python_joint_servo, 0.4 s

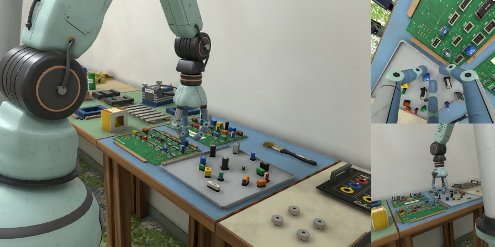R joints -19 16 123 -6 32 7, 352 129 80, 0 0 -100, 96 28 0, 27, tips 0 -21 147, 19 10 146, -19 11 147. Torso joints 222. Base. Camera -108 -641 411, 48 82 -31, 87 -49 3
arm.servo_j([-0.330, 0.283, 2.146, -0.096, 0.552, 0.121])
arm.gripper.move(0.027)
arm.move_thumb(0.000, -0.021, 0.147)
arm.move_index(0.019, 0.010, 0.146)
arm.move_middle(-0.019, 0.011, 0.147)
torso.move(0.222)
base.move(0.000, 0.000, 0.000)

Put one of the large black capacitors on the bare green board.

arm.servo_j([-0.107, 0.337, 2.048, -0.032, 0.588, -0.287])
arm.gripper.move(0.025)
arm.move_thumb(0.000, -0.020, 0.146)
arm.move_index(0.018, 0.010, 0.146)
arm.move_middle(-0.019, 0.010, 0.147)
